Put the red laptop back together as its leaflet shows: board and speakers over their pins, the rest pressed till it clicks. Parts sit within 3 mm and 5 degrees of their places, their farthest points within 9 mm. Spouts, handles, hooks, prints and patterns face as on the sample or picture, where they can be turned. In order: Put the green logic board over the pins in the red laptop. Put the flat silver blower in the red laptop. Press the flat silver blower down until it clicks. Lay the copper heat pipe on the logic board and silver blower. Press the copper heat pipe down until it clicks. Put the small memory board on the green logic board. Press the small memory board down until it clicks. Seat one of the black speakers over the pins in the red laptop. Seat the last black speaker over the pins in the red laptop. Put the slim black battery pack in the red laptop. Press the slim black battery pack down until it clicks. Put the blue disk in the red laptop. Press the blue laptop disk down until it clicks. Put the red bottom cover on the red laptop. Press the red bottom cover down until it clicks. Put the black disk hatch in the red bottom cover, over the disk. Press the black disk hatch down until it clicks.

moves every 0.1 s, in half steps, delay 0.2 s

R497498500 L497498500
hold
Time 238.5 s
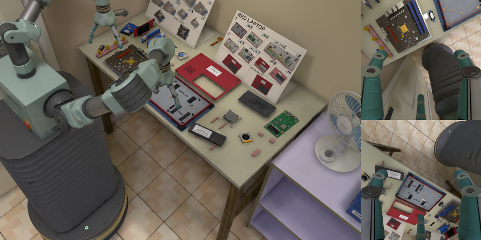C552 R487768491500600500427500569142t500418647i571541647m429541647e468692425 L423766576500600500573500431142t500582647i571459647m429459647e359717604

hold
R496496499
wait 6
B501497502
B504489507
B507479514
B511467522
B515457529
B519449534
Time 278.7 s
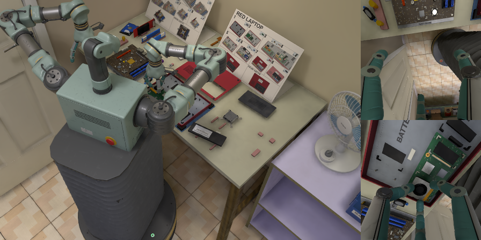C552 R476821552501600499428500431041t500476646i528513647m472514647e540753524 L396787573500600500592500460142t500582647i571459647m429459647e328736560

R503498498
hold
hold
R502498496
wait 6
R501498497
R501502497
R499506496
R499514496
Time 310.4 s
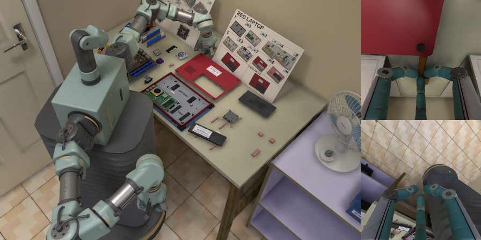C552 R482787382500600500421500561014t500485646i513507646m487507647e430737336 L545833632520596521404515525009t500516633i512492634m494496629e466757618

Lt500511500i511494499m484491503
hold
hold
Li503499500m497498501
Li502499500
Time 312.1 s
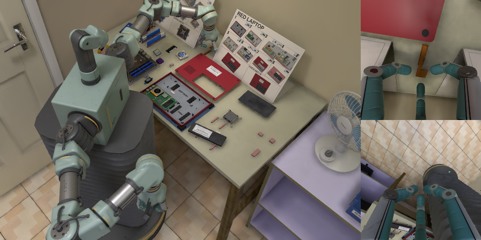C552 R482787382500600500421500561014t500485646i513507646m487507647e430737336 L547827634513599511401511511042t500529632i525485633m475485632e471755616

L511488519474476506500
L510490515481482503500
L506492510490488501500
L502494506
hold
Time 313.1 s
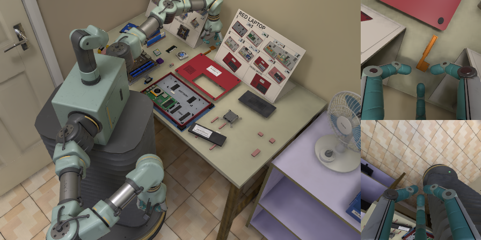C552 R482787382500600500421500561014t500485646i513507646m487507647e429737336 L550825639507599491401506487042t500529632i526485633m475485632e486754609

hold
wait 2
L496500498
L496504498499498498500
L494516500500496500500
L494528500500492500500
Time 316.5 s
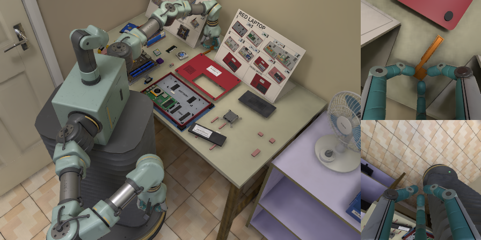C552 R482787382500600500421500561014t500485646i513507646m487507647e429737336 L550833639508599491402506481028t500522632i520490632m480490632e487757609

L464436467m513506492
L450444454t500492496i487506492
L439460441500508500500t500491495i486506491m514507491
L431474435500518500500
L432484432500530500500t500490494i485507490m516507490
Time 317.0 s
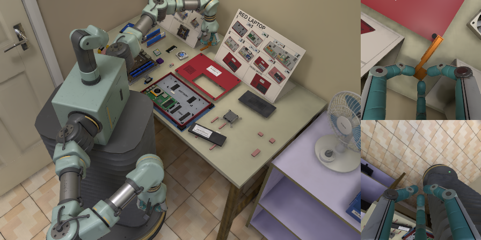C552 R482787382500600500421500561014t500485646i513507646m487507647e429737336 L544822634508599491402506481028t500522632i520490632m480490632e475754615

L433490431500540500500e428526514
L438492427500546500500i484508489m517508489
L442494423499550498500t500489493i483508488m517509488
L450494419500550500500
L455494417502550499500t500488492i482509487m519509487
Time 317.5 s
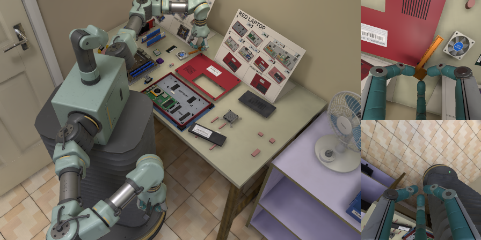C552 R482787382500600500421500561014t500485646i513507646m487507647e430737336 L531819620506599490400507505028t500522632i520490632m480490632e458758619

L463492413502550499500
L472492408499550498500
L479492408499550498500
L486490407499548498500
L492490407500548500500
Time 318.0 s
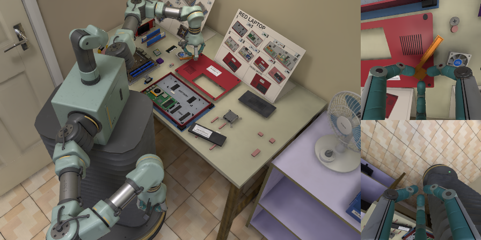C552 R482787382500600500421500561014t500485646i513507646m487507647e430737336 L523818602503599489409507540028t500522632i520490632m480490632e451760620

L493490406500548500500
L495490405500550500500
L493490406499550498500
L493490406499550498500
L494490407499548498500i481510487m519510486
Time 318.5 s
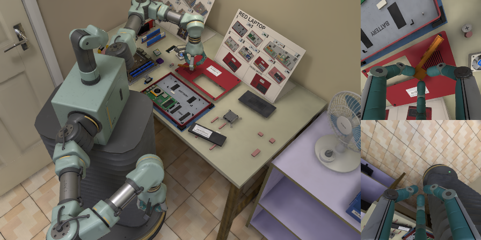C552 R482787382500600500421500561014t500485646i513507646m487507647e430737336 L521817583500599489428508569028t500522632i520490632m480490632e457757620

L494490407500550497500
L494490407500550497500
L493492406499550498500
L495492405499548498500
Re504500502 L494492407499548498500e579476466
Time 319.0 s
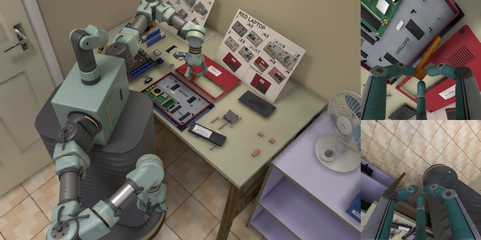C552 R482787382500600500421500561014t500485646i513507646m487507647e430737336 L520816564498599490457508590028t500522632i519490632m480490632e468754617

L494490407499548498500
L494490407499550498500
L493490406499550498500
L493490406499550498500
L493490406497548500500
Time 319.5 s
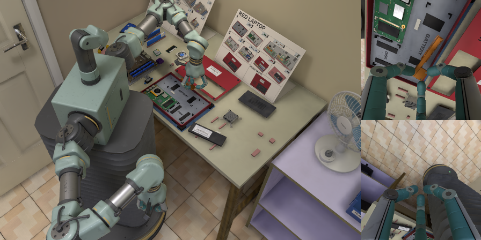C552 R482787382500600500421500561014t500485646i513507646m487507647e430737336 L519814544495599491491509599028t500522632i519490632m480490632e484750610

L494490407497546500500e583472434
L494492410497544500500e581476428
L494492419499536498500e572478428
L496492430499524498500
L496494449499514498500
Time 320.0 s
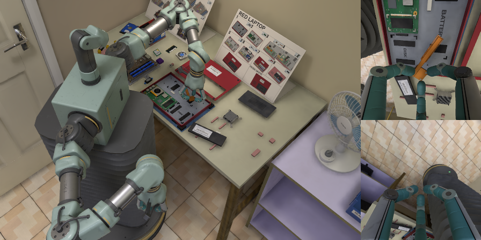C552 R482787382500600500421500561014t500485646i513507646m487507647e429737336 L519813525492599492525510596028t500522632i519490632m480490632e502744598

L497494469
L497496484
hold
hold
L498498501
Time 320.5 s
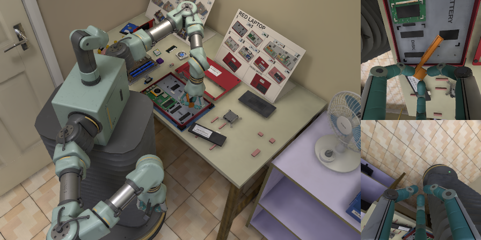C552 R482787381500600500421500561014t500485646i513507646m487507647e429737336 L518812516492599492533510594028t500522632i519490632m480490632e510743589

hold
hold
hold
hold
L500498503
L500500503
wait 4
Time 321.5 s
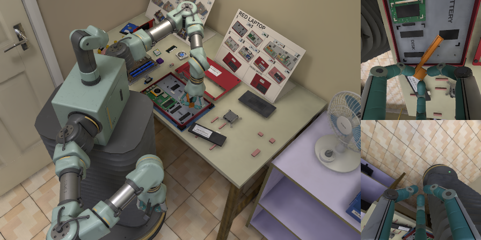C552 R482787381500600500421500561014t500485646i513507646m487507647e429737336 L518813516492599492533510594028t500522632i519490632m480490632e510743589

B500498507
B500494518
B501488533
B502484545
L498496497 B502480557
B502477567
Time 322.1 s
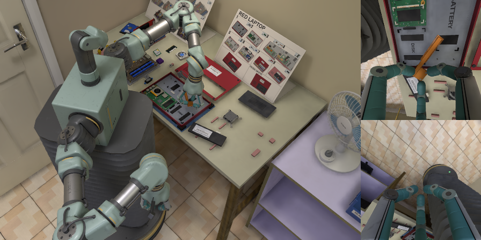C552 R486787383500600499418501557014t500485646i513507646m487507647e435737334 L516813519492599491529510595028t500522632i519490632m480490632e505743591

B503474574
B504472579
B504472581
B504472581
B503473578
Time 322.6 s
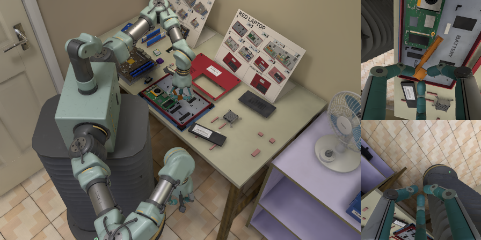C552 R506787389500600500407500536014t500485646i513507646m487507647e468737331 L503813529495599490506510599028t500522632i519490632m480490632e475743596

B503475572
B502478565
B502481555
B501485543
B501489530
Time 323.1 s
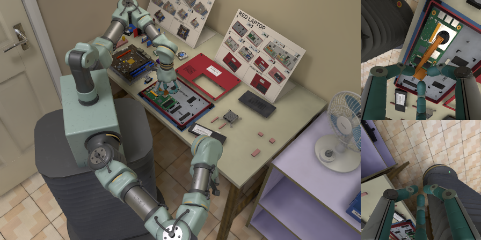C552 R526787402500600500401500511014t500485646i513507646m487507647e504737336 L487812536497599489480510597028t500522632i519490632m480490632e442743594

B501494516
hold
hold
hold
hold
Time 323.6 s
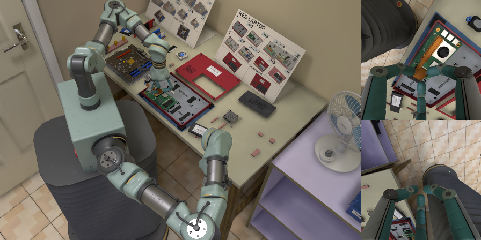C552 R532787408500600500400500501014t500485646i513507646m487507647e517737340 L481812537499599489470510595028t500522632i519490632m480490632e430743591

hold
hold
L498506500
L498520500500500502500
L498544502500502504500
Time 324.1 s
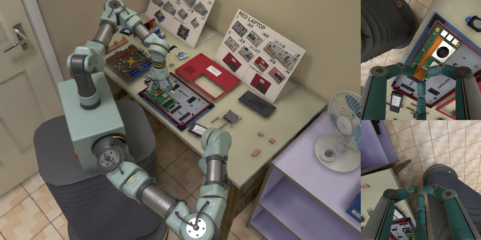C552 R532787408500600500400500501014t500485646i513507646m487507647e517737340 L481813537499599489471510595028t500522632i519490632m480490632e430743591

L500562502
L500560504500502504500
L498546502
L498524502
hold
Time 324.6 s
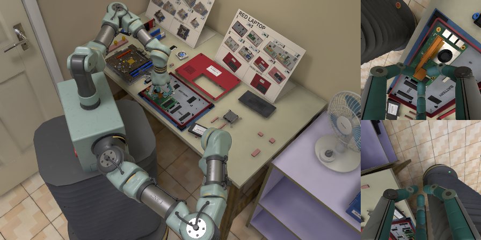C552 R532787408500600500400500501014t500485646i513507646m487507647e517737340 L481821538496599489471510595028t500522632i519490632m480490632e433747591

hold
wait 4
L498498498
L498502498
L498508496
L500514496502502498500
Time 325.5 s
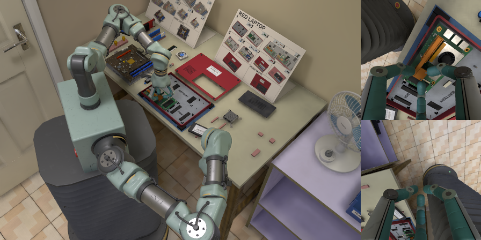C552 R532787408500600500400500501014t500485646i513507646m487507647e517737340 L481825538496599489471509595028t500522632i519490632m480490632e433749591

L500518496
L500518498502502498500
L498514498t500487492i482510486m520509486
L498508500
hold
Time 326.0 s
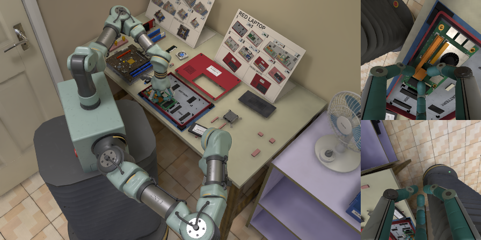C552 R532787408500600500400500501014t500485646i513507646m487507647e517737340 L481828538496599490472509596028t500522632i519490632m480490632e434751591

hold
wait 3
Lt500493496i490506494m511505494
Lt500501500i499500500m501500500
Lt500502500i501499500m499499500
Lt500503500i503498500m497498500
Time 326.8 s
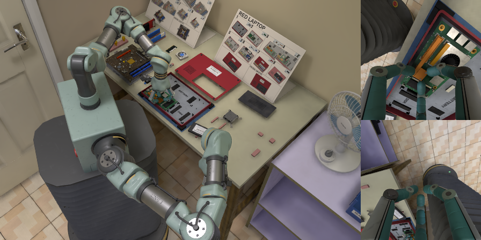C552 R532787408500600500400500501014t500485646i513507646m487507647e517737340 L481829538496599490472508596028t500522632i520490633m480490632e434751591

Lt500504500i504498500m496498500
Lm497499500
Lt500504501
hold
L498496500
L498492500t500503502
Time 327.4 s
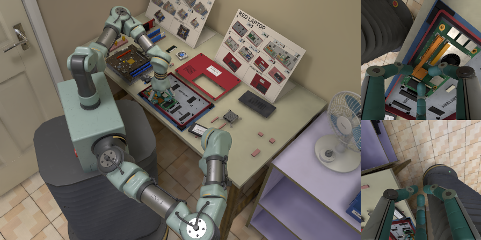C552 R532787408500600500400500501014t500485646i513507646m487507647e517737340 L481829538497599490472509596036t500525631i523488633m477488632e434751591

L498488500
L498486500
L498486500t500499500
Li500499500m500499500
hold
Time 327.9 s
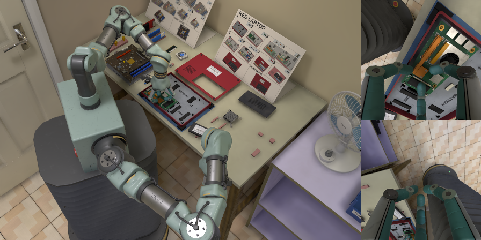C552 R532787408500600500400500501014t500485646i513507646m487507647e517737340 L481828538497599490472509596038t500528633i523488633m477488632e434751591

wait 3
L494498500502500498500t500495500i495502500m504502500
L490498503504500498500
L480498507508500497500i495502500m504502500
L471498510510500497500t500497500i495503500m504502500
L463498515512500495500t500497500i495503500m504502500
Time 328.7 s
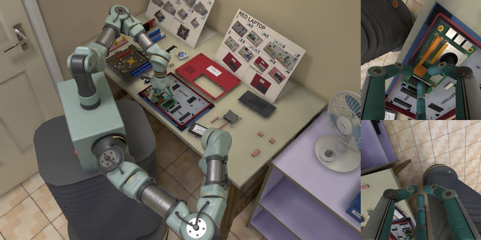C552 R532787408500600500400500501014t500485646i513507646m487507647e517737340 L480827538497600491472508596031t500523633i520488633m479488633e433750591

L461498515512500495500t500497500i495503500m504502500
L469498512510500497500t500496500i495503500m504502500e480492505
L478498507508500497500t500496500i495503500m504502500e490492503
Lt500496500i495503500m504502500
Lt500495500i495503500m504502500
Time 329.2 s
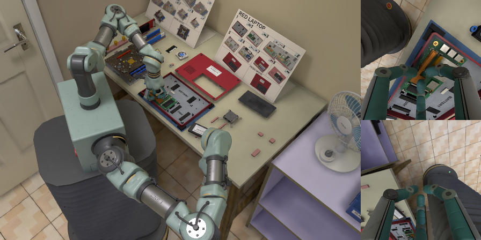C552 R532787408500600500400500501014t500485646i513507646m487507647e517737340 L474827541500600498473502596019t500519633i513492633m485491633e428750592

Lt500495500i495503500m504502500
Lt500495500i495503500m504503500
Lt500495500m504503500
Lt500495500m504503500
L498500500t500494500i498501499m505502500
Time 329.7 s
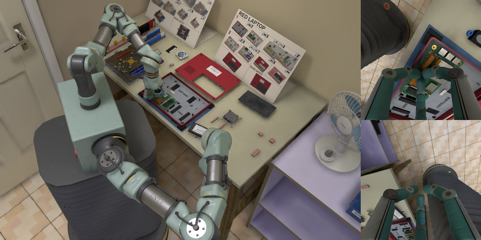C552 R532787408500600500400500501014t500485646i513507646m487507647e517737340 L473827541500600500473500596004t500511633i506496633m490494633e428749592

L498508500t500498498i496502497m503501498
L498516500t500497497i495503496m505502497
L498524498t500496497i495504496
L498526498t500496498
L498532500t500494497i492505495m507504495
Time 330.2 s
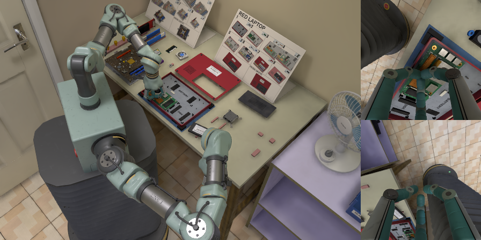C552 R532787408500600500400500501014t500485646i513507646m487507647e517737340 L473828541500600500473500596000t500508633i505496634m493496633e428750592

L498536500t500489493i486508489m514507490
L498536502t500485490i480511483m519510484
hold
hold
L498526502
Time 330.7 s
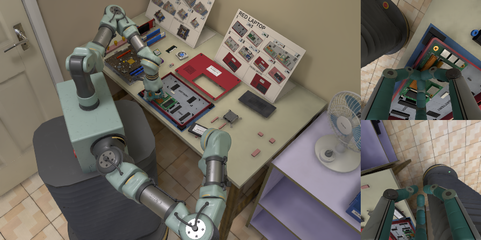C552 R532787407501600500400501501014t500485646i513507646m487507647e517737340 L473829541501600500473500596000t500507631i505497631m494497631e428751592

L496516502
L496504502
L496490502
L498486502
L498486500
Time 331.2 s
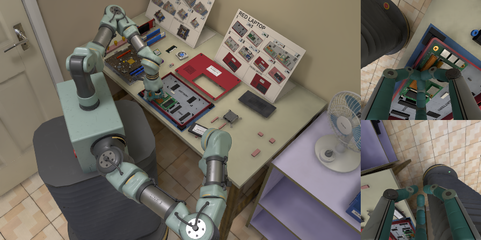C552 R532787408500600500400500501014t500485646i513507646m487507647e517738340 L473829541500600500473500596000t500506631i505497631m494497631e428751592

Lt500486489i481512482m519510483
hold
hold
hold
L498494500i481511482m518510483
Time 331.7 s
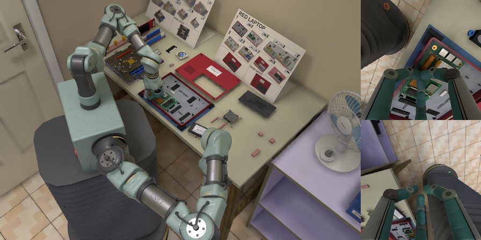C552 R532787408500600500400500501014t500485646i513507646m487507647e517737340 L473828541500600500473500596000t500506632i505497632m494497632e428750592

L498488502t500494494i489507489m511506490
L501476516t500509499i505497497m495497498
L504466536t500519501i517490500m484490501
L511466569500498500500i518489501m483490502e452474505
L515474599t500513501
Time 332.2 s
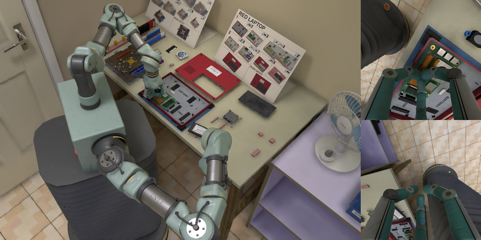C552 R532787408500600500400500501014t500485646i513507646m487507647e517737340 L473826542500600500473500596002t500510631i507496631m492496630e427749592

L520486623t500506501
L523494635t500502500
L524498641i501500500m500499500
L524500643500498500500
L522500643i500501500
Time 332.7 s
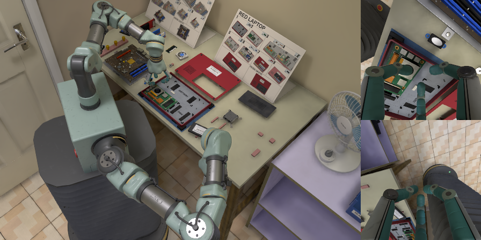C552 R532787408500600500400500501014t500485646i513507646m487507647e517738340 L477822564500600500472501596038t500527633i523486633m477487633e416746593

L524500641502498500500
L524500641
L524500641e532492498
L524500641502498500500
L523500639
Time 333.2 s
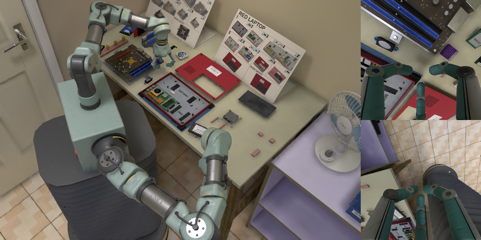C552 R532787408500600500400500501014t500485646i513507646m487507647e517738340 L482822594500600499471501596037t500527633i523487632m477486633e413747594

L523498637
L521500629
L518500611
L514500587
L508500558
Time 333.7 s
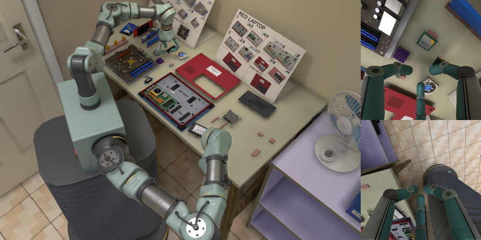C552 R532787408500600500400500501014t500485646i513507646m487507647e517738340 L487823623500600499470501595037t500527633i523487632m477486633e424747593

L504498532
L501498514
hold
hold
hold
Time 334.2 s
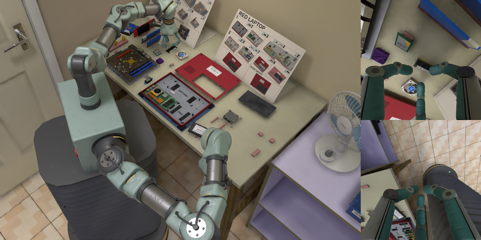C552 R532787408500600500400500501014t500485646i513507646m487507647e517738340 L489824633500600500470500595037t500527633i523487632m477486633e434750591

hold
L498498498
L498502498
L498512498
L500522498
L502534500500498500500
L502542500
L500544498
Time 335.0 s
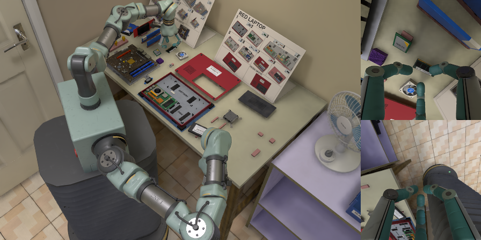C552 R532787408500600500400500501014t500485646i513507646m487507647e517738340 L489826633500600500470500595037t500527633i523487632m477486633e435751590

L500538498
L498524498
L498512498
hold
hold
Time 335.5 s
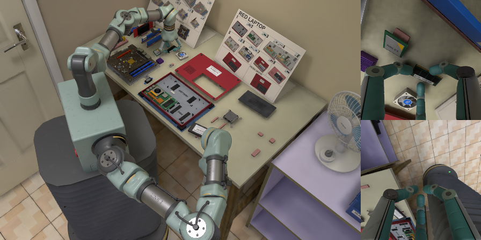C552 R532787408500600500400500501014t500485646i513507646m487507647e517738340 L490834634500600500469500595037t500527633i523487632m477486633e438756590

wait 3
L498500496t500492500i493504500m507504500
Lt500488500i489505500m510506500
Lt500492500i490505500m507504500
Lt500499497i498501497m503502497
L498506496t500498495i496502495m506504494
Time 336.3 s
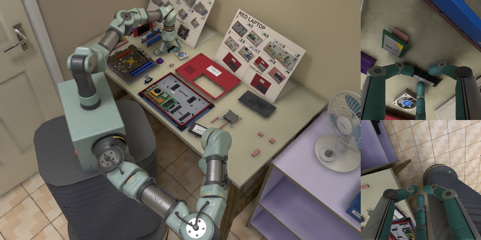C552 R532787408500600500400500501014t500485646i513507646m487507647e517738340 L490834634500600500469500595033t500524634i521488634m479487634e437756590

Lt500497495m506505494
Li499500498m505505496
Lt500496498i499500499
hold
hold
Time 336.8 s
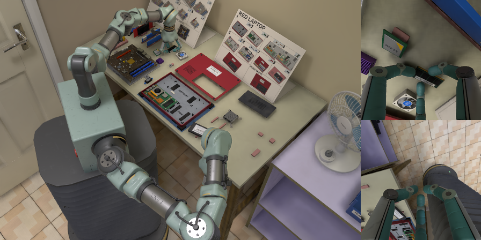C552 R532787408500600500400500501014t500485646i513507646m487507647e517738340 L490835633500600500469500595031t500525632i519490631m479487632e437756590

L496494496
L498488496
L497468488
L498450474
L496440440
L496444408500502500500i499500500m505506497
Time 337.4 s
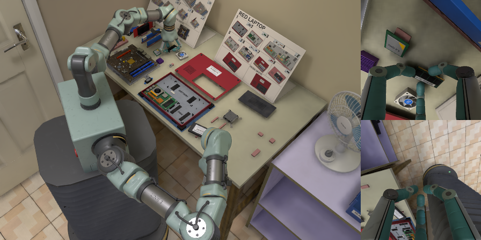C552 R532787408500600500400500501014t500485646i513507646m487507647e517738340 L490833633500600500469500595031t500525632i519490631m479487632e437755590

L494458378
L495472364500502500500
L494484356
L496490354e472486502
L496494352498502500500
